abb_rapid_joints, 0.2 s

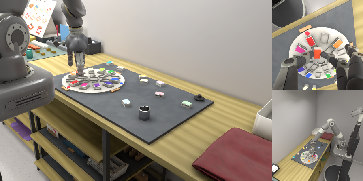R joints -19 28 11 119 -20 35 -31, 488 227 88, 6 3 -100, 51 86 6, 21, tips 0 -24 175, 30 95 176, 0 20 178, -30 96 176. Torso joints 780. Base. Camera -212 -668 492, 72 56 -41, 63 -77 4
MoveAbsJ [-18.6,28.0,10.9,118.9,-19.5,34.6,-31.0], vmax, fine, tool0;
g_MoveTo 20.8;
Set_thumb [0.0,-23.9,175.2];
Set_index [30.3,95.2,175.8];
Set_middle [0.0,20.2,177.6];
Set_ring [-30.3,95.7,175.8];
Set_torso [779.6];
Set_base [0.0,0.0,0.0];

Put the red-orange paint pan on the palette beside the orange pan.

MoveAbsJ [-23.6,29.7,9.9,118.0,-19.5,33.6,-24.5], vmax, fine, tool0;
g_MoveTo 6.0;
Set_thumb [0.0,-15.1,172.3];
Set_index [30.3,94.8,176.0];
Set_middle [0.0,6.5,172.7];
Set_ring [-30.3,95.9,175.7];
Set_base [0.1,0.0,0.0];
